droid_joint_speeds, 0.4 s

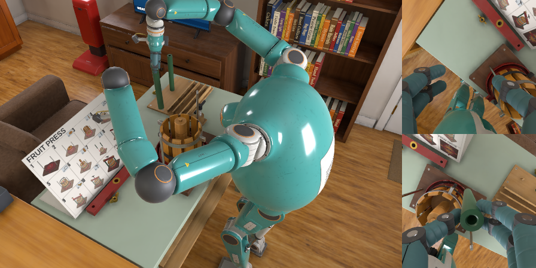R joints 121 35 -70 72 -74 100 -57, 489 12 391, 9 5 -99, 54 -84 0, 14, tips 0 -15 145, 12 17 146, -12 14 146. L joints 104 99 -65 112 -64 106 -8, 357 360 368, 1 0 -100, 65 -76 1, 60, tips 0 39 145, 12 -38 147, -12 -38 147. Torso joints 473. Base. Camera -183 878 1129, 33 -62 -71, -88 -48 0

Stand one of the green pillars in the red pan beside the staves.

[0.26, -0.40, 0.25, -0.22, 0.13, 0.09, -0.65, 1.00, 0.000, 0.000, 0.000, 0.000, 0.000, 0.000, 0.000, 0.000, 0.000, 0.00, 0.00, 0.00, 0.00, 0.00, 0.00, 0.00, 0.52, 0.000, 0.000, 0.000, 0.000, 0.000, 0.000, 0.000, 0.000, 0.000, 0.000, 0.000, 0.000, 0.000]
